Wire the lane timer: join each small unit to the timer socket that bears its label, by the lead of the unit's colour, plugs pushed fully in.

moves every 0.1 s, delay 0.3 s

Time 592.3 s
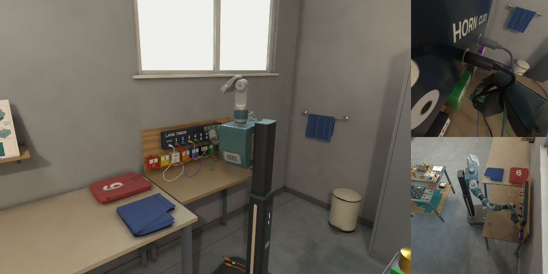C516 R521671753474591532579501561008t514534624i524556625m506558625r490543556l478542551e581590693

R498499501
hold
hold
hold
R499500499t503518494i498492497m500492497r500499501l500500501
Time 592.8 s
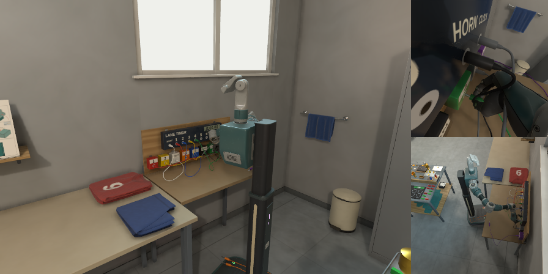C516 R521671753475591532579501561008t514534624i524556625m506558625r490543556l478542551e581590693

R500500499t502509497i499499498m500497498r500499502l501498502
R501501498500501500500t501499500i500506500m500504500r500499505l501498505
R501502497501503501500t501496500i500508500m500506500r500498506l501498507
R503502494503506502500t501495501i500508501m501506501r500499504l500499506
R506501490505510503500i500504500m501505501
R507500488507514503500t500498500i500501500m501504501r500500502l500500502
R507500487508515504500m500503501
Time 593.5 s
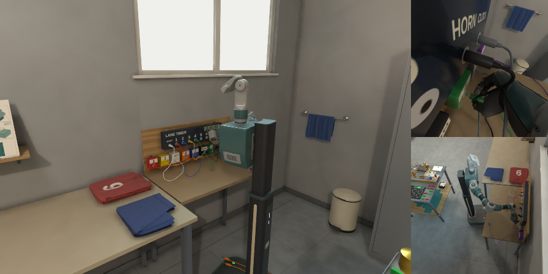C516 R521671752475590535581501558017t515531624i524563625m506562624r490541562l479539558e581591693

R505501489507514503500t500501500r500500502e491501501
R505501492505512503500r500500502
R502499495503507502500
Rr500499501
Rr500499501
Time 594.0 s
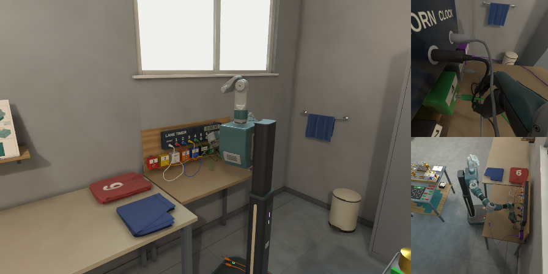C516 R524672748479584550593501537021t515529625i524564625m506566626r490541565l478539559e578592693

Rm500499500
R500500499t500504500i500498501m500497500
R500500499500501500500t500506500i500496501m500494500
R500500498t500506500i500495500m500494500
Rt500506499i500493499m500494499
Rt500506499i500493499m500494499
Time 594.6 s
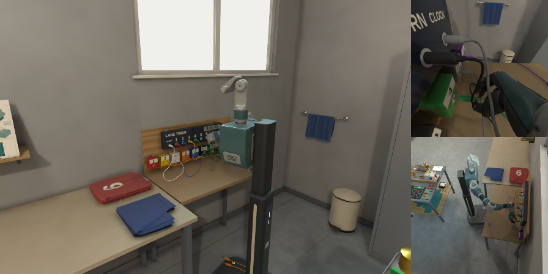C516 R525672748480583551594501534016t515532625i524563626m506564626r490540566l478539560e578592693

Rt500505500m500494500
R500499499t500504500i500495500m500495500
Rt500498500i500501500m500495500
R499499500m500493499
R498499502
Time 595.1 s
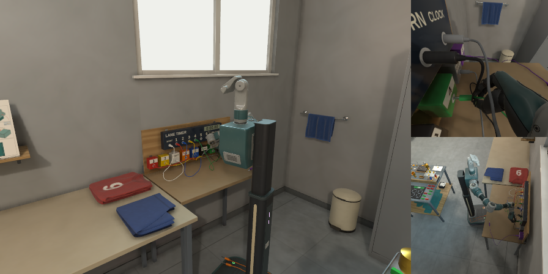C516 R525672748480583551594501534002t515538625i524555625m507556626r490540566l478539560e578592693

R497499503m499493499
R495499503t502514496i499494498m499495497r500500499l501500499
R494499503t504526490i497488496m498490493r500500497l501500497
R493499504t506534483i496483493m498486490
R493498505r500500497
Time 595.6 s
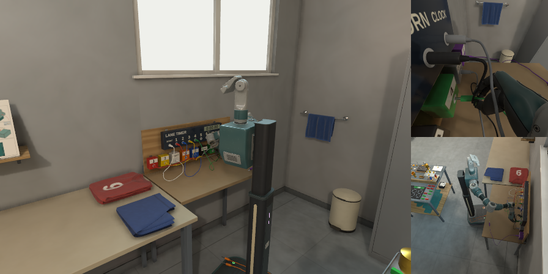C516 R524672749480583551594501534001t513537624i524556625m506550626r490540566l479539559e577592693

R492498506t507529485r500500497l501500497
R491497508
R490497510t506529485r500500497
R490497510r500500497l500500498
R490497510
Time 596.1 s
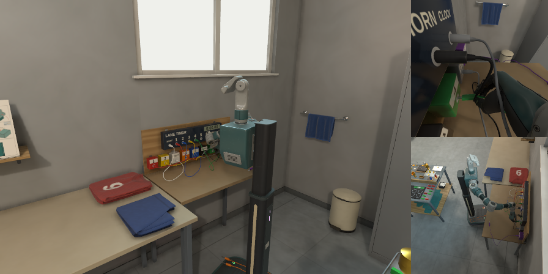C516 R523672750481584551594501533000t513542623i522557626m506549624r490540561l479539555e574593693

hold
Rr500501498l500501499
Rl500501499
Rl500501499
Rr499501499l500501499
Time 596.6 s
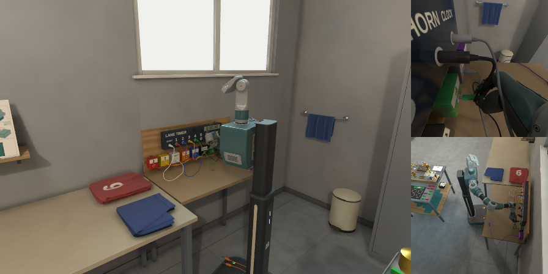C516 R522672751481584551594501533000t513542623i522558626m506549624r491540558l479539553e573593693

hold
hold
R494497505i498481492r500502499l500501499
R493497506
R492497507
Rm498486492
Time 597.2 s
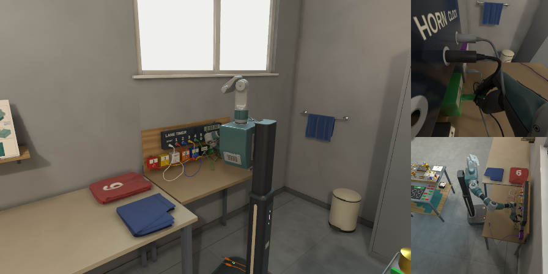C516 R521672752481584551594501533000t513542623i523557626m507549624r490541557l478541551e572593694

hold
R493496506
R493496506t507529485
hold
R494496505i493482493
R497498502t505519492i495488495m500494496r500499502l500499501
R501500498t504499499i497500498m500508500r500499503l501498505
R501500498t503485502i499510500m500516501r500498508l501498508
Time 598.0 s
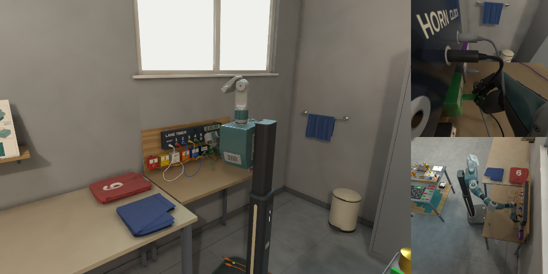C516 R521672752481584551594501533000t512542623i527557626m506549624r490543556l478542551e572593694

R501499498t502482502i498510499m500518501r500499505
R501497498t503481502i499510500m500518502
R502496497t501490501i499504500m500514501r500500502l500500502
R503493495t500498500
R503489493i500499500r500500502
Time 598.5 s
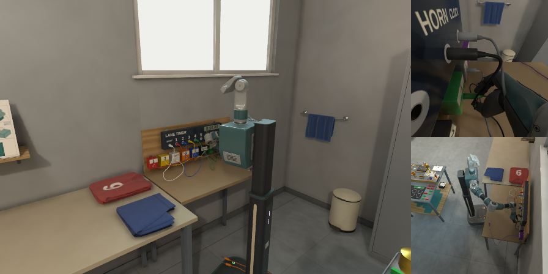C516 R521673752480583551594501534025t515527624i524568625m506566625r490541563l479539558e573593694

R503485491r500500502
R503484489500501500500t500504500i500498500m500503500
R505486488499506499500t501511498i499495499m500496499r500500499l500500499
R505488488498511499500t501518495i499492498m500491498r500500497l501500497
R506490487497516499500t500497500i500501500m500499500r500500501l501500500
